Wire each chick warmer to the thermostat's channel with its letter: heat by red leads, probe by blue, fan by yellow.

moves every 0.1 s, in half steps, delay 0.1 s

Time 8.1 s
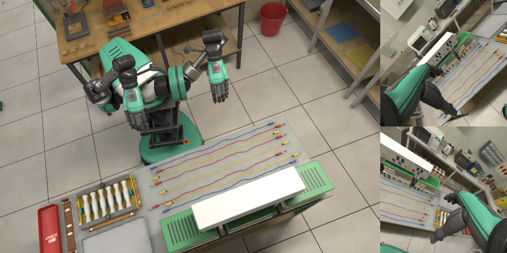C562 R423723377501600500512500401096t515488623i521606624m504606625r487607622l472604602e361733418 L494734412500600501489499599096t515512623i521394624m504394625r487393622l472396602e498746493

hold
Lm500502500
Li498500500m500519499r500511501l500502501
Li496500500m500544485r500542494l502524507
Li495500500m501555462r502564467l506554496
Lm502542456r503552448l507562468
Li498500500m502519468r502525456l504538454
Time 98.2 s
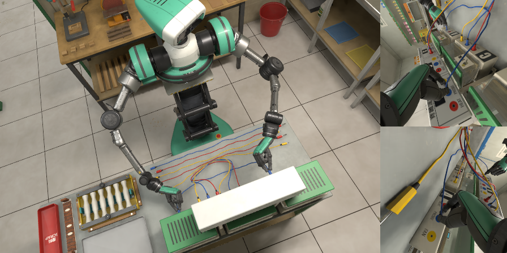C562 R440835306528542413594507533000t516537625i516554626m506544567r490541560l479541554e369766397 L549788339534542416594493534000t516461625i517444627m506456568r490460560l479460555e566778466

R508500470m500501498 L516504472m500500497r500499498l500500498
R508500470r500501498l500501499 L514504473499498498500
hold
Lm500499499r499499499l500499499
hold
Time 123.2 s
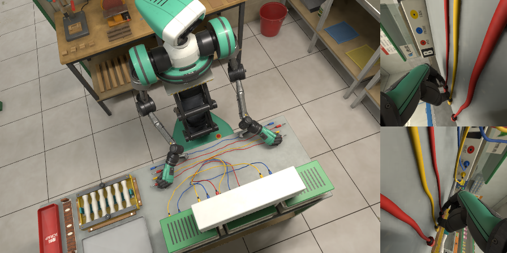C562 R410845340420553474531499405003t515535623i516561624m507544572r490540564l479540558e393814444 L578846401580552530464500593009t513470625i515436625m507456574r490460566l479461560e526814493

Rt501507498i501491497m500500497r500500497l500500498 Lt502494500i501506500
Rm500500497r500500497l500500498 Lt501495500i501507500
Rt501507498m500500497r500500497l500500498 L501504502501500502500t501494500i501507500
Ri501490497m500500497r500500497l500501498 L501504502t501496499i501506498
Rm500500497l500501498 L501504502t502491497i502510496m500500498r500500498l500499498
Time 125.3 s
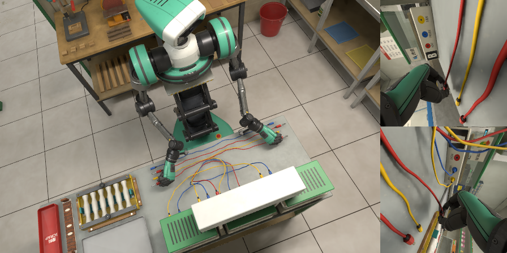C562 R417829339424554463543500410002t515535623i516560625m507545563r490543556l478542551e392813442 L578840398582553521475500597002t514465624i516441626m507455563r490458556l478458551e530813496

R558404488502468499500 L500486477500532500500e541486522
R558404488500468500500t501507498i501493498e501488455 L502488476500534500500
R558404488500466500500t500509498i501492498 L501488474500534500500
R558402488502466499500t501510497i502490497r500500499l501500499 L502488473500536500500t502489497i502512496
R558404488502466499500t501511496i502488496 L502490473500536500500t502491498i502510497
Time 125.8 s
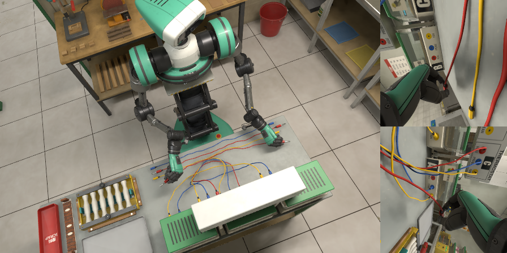C562 R433804335438554443569501427002t515536624i516560625m507545563r490543557l478542552e393810430 L579837390585553497504499600002t514465624i516441626m507455563r490457556l478458551e541808501

R558406488502466499500t501513495i502486495 L503490475498534501500t502490498i502511497
R564416494500468500500t501514495i502485494 L503490475498534501500t502488497i502512496m500500499
R571430502502468499500 L503490475500536500500t501486496i502514495
R583452514502466499500 L502488473500536500500t501485495i502516494
R590470523501466497500 L505488474500534500500t502483494i503517494
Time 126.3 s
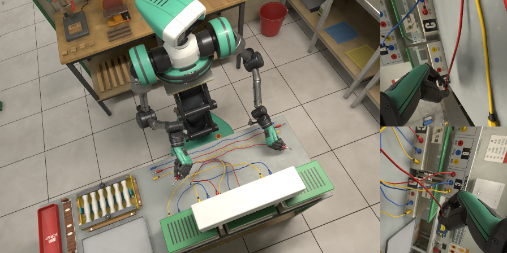C562 R452782333458555428587502451001t515536623i516559625m507545563r490543556l479542551e401804417 L579834382579553470536500593001t514464625i516441626m507455563r490457556l478458551e554799503

R597486530501466497500t501512496i502488496 L503490475501534502500t503481493i503519493
R602494535502466499500t501510497i502489497 L503490475501536502500
R604498538500466500500t501509497i502491497e517484478 L504490472500536500500
R604500538501466497500t501510497i502489496e512480474 L504490472500536500500t503482494
R600500536501468497500t501512496i502487495e509474469 L502492473501534502500
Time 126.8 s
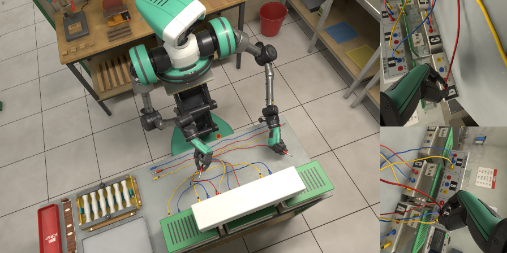C562 R480779341483556419598502480002t515536623i516560625m507545563r490543556l479542551e407801412 L580831374566553446564499577001t514464624i516441626m507455563r490457556l478458551e569784498

R597500533502468499500t502515495i502485495e518474471 L505492476501532502500
R574502523502474499500e513478476 L500496481501528502500
R551502511502482499500e506480478 L503498489500520500500
R537502504502486499500e500482481 L505500492500512500500
R533500501501488497500e506486487 L497504490501512502500t502485495i503517494r500499499
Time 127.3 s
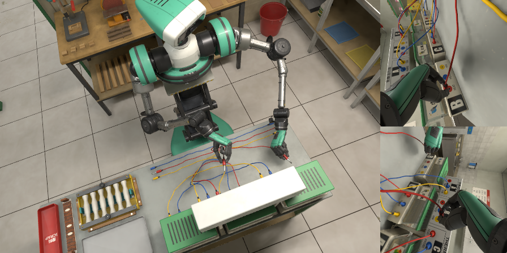C562 R500780347501557418600501502001t515536623i516560625m507545563r490543556l479542551e410794405 L580830368551553432580500560001t514464625i516441626m507455563r490457556l478458551e578765489

R533502501501488497500t501509497i501490496 L500502493501514502500t502490497i502512496e512430453
R546504491500482500500t501505499i501494498e507476480 L510500494500518500500t502492497i502510497
R561508473500472500500e510458466 L517502490502524499500t502490497i502512496
R559510455502470499500t501506498i501493498e516458467 L512508486504528500500t501491497i501510497
R550512447502472499500t501509497i501492497e516460472 L511510487504526500500e487486452
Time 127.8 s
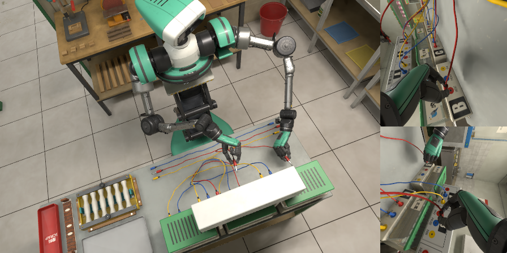C562 R514781343516558420598501520002t515535624i516560625m507545563r490543556l479542551e414787400 L582830364539552424589500546002t515465625i516441626m507455563r490457556l478458551e579750475

R533510454501478497500t501511497i501490497e508462474 L507510491503522501500e490502468
R517504469499484498500t501512496i502488496e497468479 L502506496503514501500m500500501r500500501e493506481
R504502484t501514495i502487495e495480487 L499502498502508499500
R500498493500496500500t501511496i502488496
Rt501506498i501493498 L500500500
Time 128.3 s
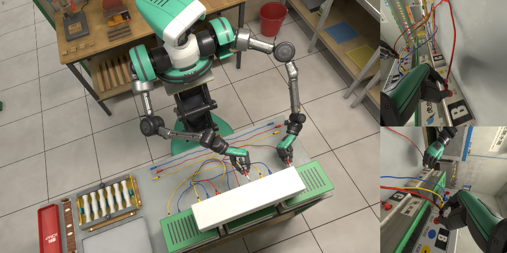C562 R521783335528558423594500534001t515536624i516560625m507545563r490543556l479542551e415780395 L583831362528554420595499533002t514465624i516441626m507455563r490457557l478458551e577751470

Rt501505498i501494498
Rl500500501
Rr499500500
Rm500500501
hold
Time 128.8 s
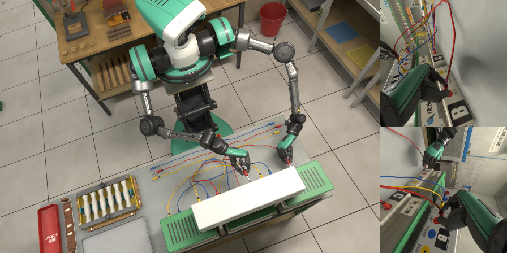C562 R521783335528558424594500535002t515535624i516560625m507545563r490543556l478542551e415780395 L583832362528554421594499533002t514465624i516441626m507455563r490457557l478458551e577751469

R501508497504502500500 L500506493500498500500
R503522493511506503500 L500516481501494502500
R503522493511506503500 L500516481
R502510496 L501508490
L501500497
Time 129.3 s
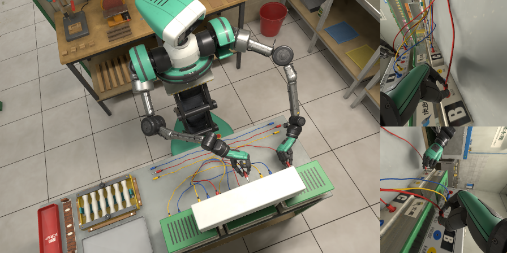C562 R521787333525563426595499531002t515535623i516560625m507545564r489543556l478542551e416780395 L583834359530555422594500535002t514465624i516441626m507455563r490457557l478458551e575753466

hold
hold
hold
R499502498
R501502497501500502500 L502502499
R500502496 L502502499503502501500
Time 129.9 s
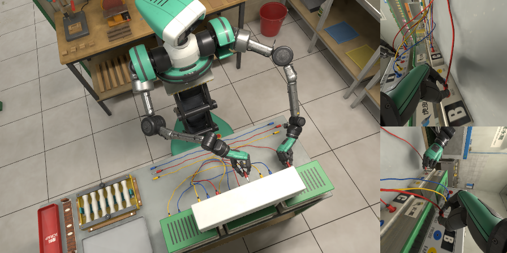C562 R521787333525563426595499531002t515535623i516560625m507545564r489543556l478542551e417780395 L583834359530554421594500535002t514465624i516441626m507455563r490457557l478458551e575754466

R501500495 L502502496
R502500492 L503500493e498508497
R502498492 L500500493e499510498
R503500493 L503500493
R503498493 L504496491
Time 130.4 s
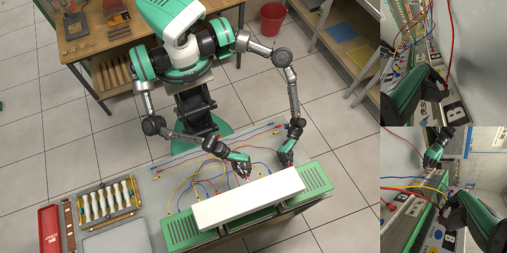C562 R521788331524563427595500531002t515535623i516560625m507545564r489543556l478542551e418779395 L584835357529556422594500534002t514465624i516441626m507455563r490457557l478458551e574755464

R502498492 L504498491
R501498495
hold
R500500500
hold
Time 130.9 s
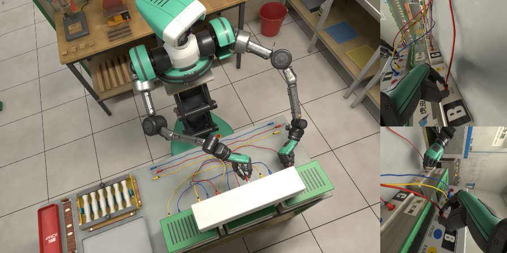C562 R522788330524563427595500532002t515535623i516560625m507545564r489543556l478542551e419778394 L585835356529555422594500534002t514465624i516441626m507455563r490457557l478458551e574755463

hold
hold
Rt501508498r500500501 Lt501489497i502512496r500501500
Rt501511497i501490497 L501500497t501486496i502515495
R501498495t501512497m500500499r501500500 L501498495r500500499
R504500491r500500499l500500499 L502498492i503515495
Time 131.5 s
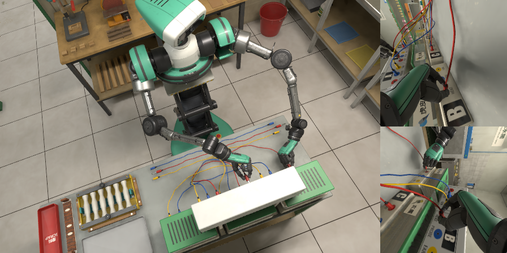C562 R522788330524563427595500532002t515536624i516560625m507545564r490543557l478542552e419778394 L585835356529555422594500534001t514464625i516441626m507455563r490457557l478458551e573755463

R504500488 L504500488m499500499
R503500486i502489496 L504500488t502485495i503516494
R503498486t501512496i502487496 L503500486t502482493i503519492
R503500486t502514495i503485495 L503500486t502479492i503522491
R503500489t502517493i503482493 Lt502476490i503524489
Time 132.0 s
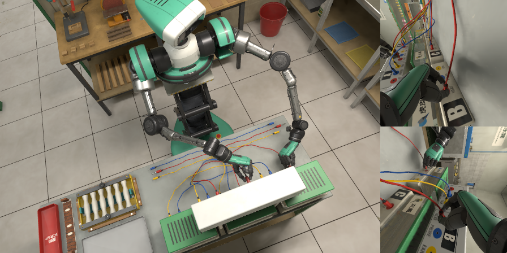C562 R523788327525563427595500532001t516536624i516560625m507545563r490543556l478542551e421776394 L585834353529555422594500534001t515464624i518441626m506455562r490457556l478458551e572756460

Rt502520492i504480492 L503500493t503474489i503526487
Rt501523490i503477490 Lt503472488i502529486
Rt502525489i503475488
Rt501520491i498478490 Lt504472488
Rt502522490i497475488
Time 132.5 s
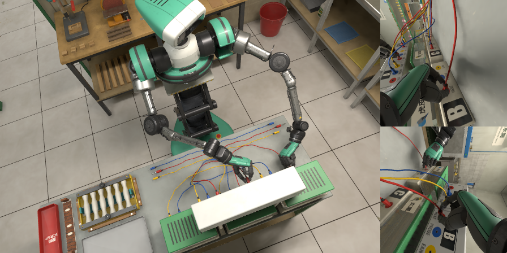C562 R523787326524563427595500531000t516538623i521559625m507545563r490543556l478542551e421776394 L586835353529555422594500534000t515463624i517441626m506455562r490457556l478458551e572757460

Rt503523490i498474487
Rt505522491i494474487
Rt508521491i499474487
hold
Rt509524489i503475488
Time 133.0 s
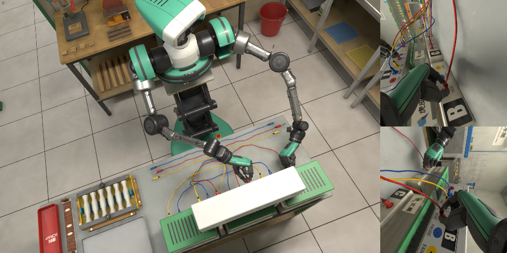C562 R523788327524564427595500532000t514537623i516559625m507545563r490543556l478542551e421776394 L586835353529555422594500534000t515463624i517441626m506455562r490457556l478458551e572757460

Ri504476489
hold
hold
R499500498t504518493i502483493 L501500497t503480492i503521491
Rt501505498i500495498 L500500500t501494498i501506498
R498500501496500500500t500499500i500501500 L498500504498500497500t500501500i499500500
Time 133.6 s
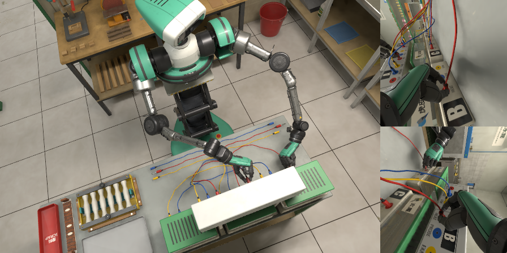C562 R523788327525563427595500532001t515536623i517559625m507545563r490543556l478542551e421776394 L586835353529555422594500534000t515464624i518441626m506455562r490457556l478458551e572756460

R496502505490500499500t500499500i500501500 L495500508495500496500t500501500i499499500
R496504512481500500500t500498500i500501500 L492502514490500492500t500502500i499499500
R492504519471498499500 L490504522486500488500t500502500i499498500
R492504521468498498500 L491504524485500486500t500504499i499496499m500500502r500501502l500501501
R495504519473498498500 L493502520486500488500i499497499m500501505r500503503l500502504
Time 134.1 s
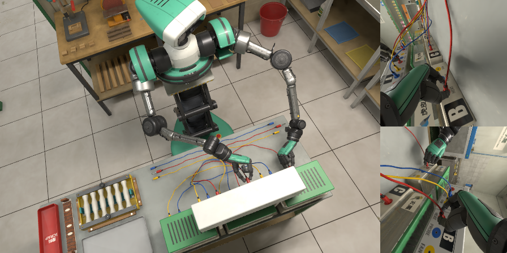C562 R522788329526550418595505532005t515533624i517562625m507545563r490543556l478542551e415782396 L584835356533547418594496535005t514467625i516438626m506455562r490457556l478458551e575759468

R497502511484498500500 L494500510490500492500t500502500i499499499m500503506r500502506l500501503
Rt500498500i499500500m500499503r500499502l500499501 Lm500501507r500500504l501501505
Ri499501500m500498507r501497503l501497503 Lr500500503
Rt500498501m500497505r500498506l500499504 L500500500t501500500m500499504r500500502l500500503
Ri499501501m499500506r500499504l501499503 Lr500500502l500500502
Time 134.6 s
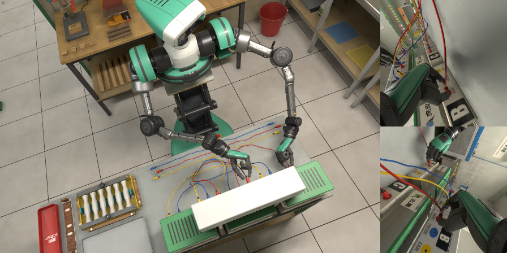C562 R522788331527542413594508533006t515532624i516562625m507543567r490541558l478540553e414784397 L584835358535541416593493535008t514470624i515436625m506457571r490459562l479460557e576760471

R499498503t500499501m499501505r500500503l501500506 L499498503m500500502r500500502l500500502
Rt500502500i500499500m499501506r500500505l501499505 L499498503t500498500i500502500m500500502r500501503l501501502
R499500503t500505500i501494500 L499498503t500496500i500504500
Rt500506500 Lt500496500i500504500
Ri500495500 Lt500496500i501505500
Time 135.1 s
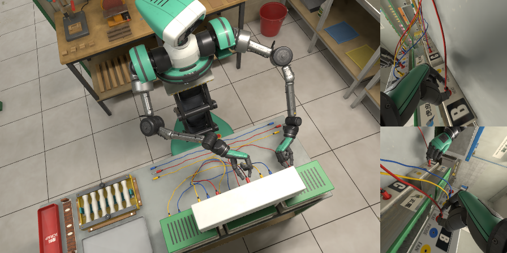C562 R522788331527542413594508533003t515534624i516560626m506543574r490540565l479539559e414784397 L583835359535541416593493535005t515467624i515439625m506457574r490460566l479461560e576760471

Rt500505500i500494500 Lt500496500i501505500
Rt500505500i500494500 Lt500496500i501505500
Rt500502499i500497499 Lt500496500i500505500
Rt500506498i501494497m500500497r500500498l500500498 Lt500496500i500502500
Rt501506497r500500497l501500497 Lt500499499i500503499
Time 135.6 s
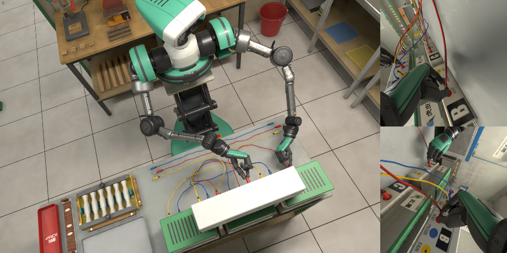C562 R522788332527542413594508533000t515537625i516555626m506543575r490540566l479539559e414784397 L583835359535541416593493535000t515463625i516444626m506457574r490460566l479461560e576760471

Rt501510498i502490497m500500497 Lt500493498i501508497m500500498r500499498l500499498
Rm501500497r500500497l501501497 Lt501492497i502510497m500500497r500500497l500500497
R501498495m501500497r500500497 L501498495m500500497
R503498489t501510497m500500497l500500498 L504498488m500500497r500500497l501500497
R504498484i501489496m500500497r500501497l500500498 L507498484m500500497r500500497
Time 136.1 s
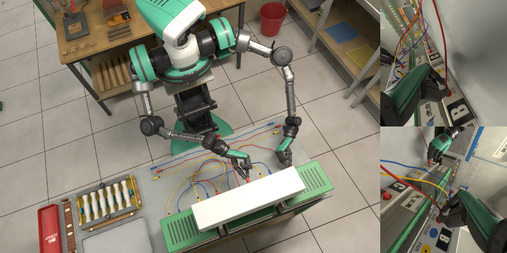C562 R522788331527542413594508533000t515538625i517555627m507544569r490540561l479540555e414784397 L583835359535541416593493535000t516462624i517445626m506457571r491460563l479461557e575760470

R506500478t500511497m500500497 L509498480m500500497l501499498
R506500475m500500497l500501498 L511498475m500500497r500500497l500500498
R505500474 L511498472
R507500473m500501498r500501499l500501499 L511500472m500500497r499499498l500499498
R507500473 L512500474
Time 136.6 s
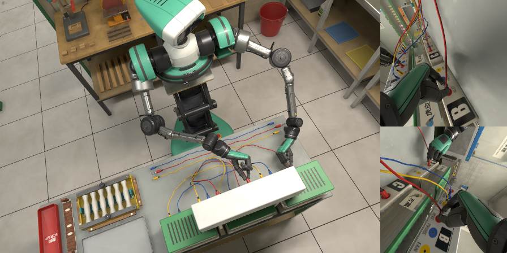C562 R522788329527543414594508533000t516538625i516555626m506544565r490541559l479540553e416782396 L584834356534541416594493535000t516462624i517445626m506457567r491460559l479461554e574761467

R503500477
Lm500499499r500499499l500499499
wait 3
L511500479
hold
L512498477
L512500474
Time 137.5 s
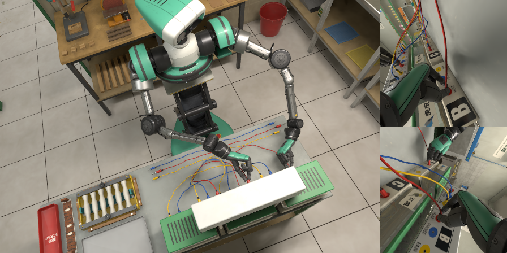C562 R523788329527543414594508533000t517538625i516555626m507545564r490542558l478541552e416782396 L585835355534541415594493534000t517462624i517445626m506456564r490459558l479459552e574761466

hold
hold
R500502488t499512496i502487496 L509498488m500500501r500499500
R496500498t500518493i503482493 L503498501m500500502r500500501l500501501
R497500502t501520492i504479491r499501499 L502500503t499492498m500500503r500500502l500501502
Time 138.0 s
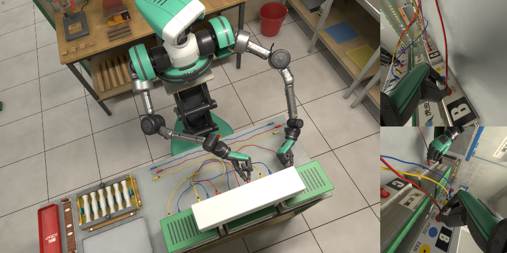C562 R523788329527542414594508533000t516539625i516555627m507545564r490542558l478541552e415782396 L584834355534541416594493534000t517462624i517445626m506456565r490458558l479459552e574761468

R497500502m500500499l500501499 L500498504t499491498i501510497
R497500502t501512495i503485494m500500502r500500501l500500501 L499498503t499495499i500506498m500501503r500500502
R497498502t500500498i500498498m500499505r500498504l501498503 Lt499503500i499498499m500501505r500500503l500500503
Rt500491500i499507499m500499509r501497506l500499504 Lt499508500i498492499m500500506r500500504l500500503
Rt500490500i499508499r500499506l500499503 Lt500509500i499492499m500500502l500500503
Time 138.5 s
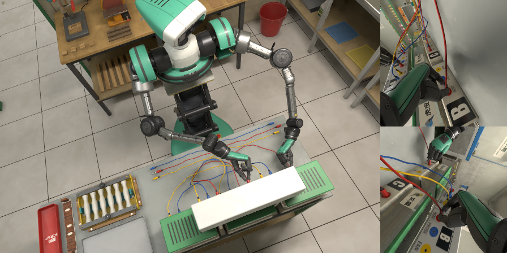C562 R522788329527542413594508533000t515539624i516557626m507544568r490541560l479540554e415783396 L584835356535541416593493535000t515463624i516443626m506457570r490459561l478460555e575761469

Rt500490500i499508499m500500505 Li499493500m500500502
Rt500496500i499504500r500500502l500500502 Lt500503500i500497500m500500502r500500502l500500502
Ri500501500r500500502 Lm500500502
Rt500502500i500499500l501499503 Lt500498500r500501502l501501502
R499496503t501505499i501497499l501499502 L499496503t500493499i500504499m500500499l501501501
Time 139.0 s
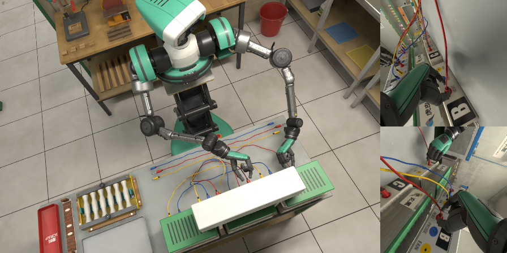C562 R522788329527542413594508533010t515529624i515564625m507544574r490540566l478540557e414783396 L584835356535541416593493535009t515471624i516436625m506456574r490459565l478460559e575761469

R499490505t500501500i500499500 L498492504t500499500i500501500m499500500
R493480516t500504499i500496499r500500499 L497486507500496500500t500496499i500503499m500500499
R489472528t501509498i501491498m500500497r500500497l500501498 L496482509501494502500t500503501i500499501m500500501
R478470541500502500500t501515495i502485495l501500497 L493478516502490503500t500502500
R466468548500506500500t500496501i500504501m500500501r500500501l500500501 L491476520502486503500
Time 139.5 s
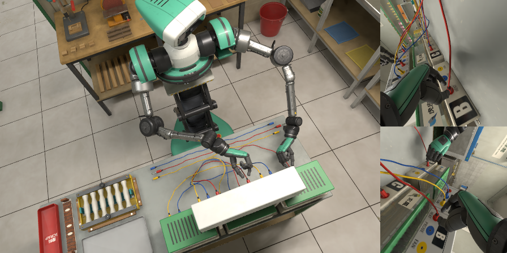C562 R520784334526542413594508532000t516537623i516557623m507544573r490540564l479539558e412784397 L584832358537542417592493538005t515468624i516438625m506456574r490459566l479461559e577758473

R448474542501512497500l500500502 L487476522502480503500t500501500
R434482530501516497500i498509503l500500502 L486476523502476503500
R434492511502518499500i499503501l500500501 L486480520502478503500
R443498499502518499500 L491484517502484503500
R450502490502518499500 L488488512502488503500
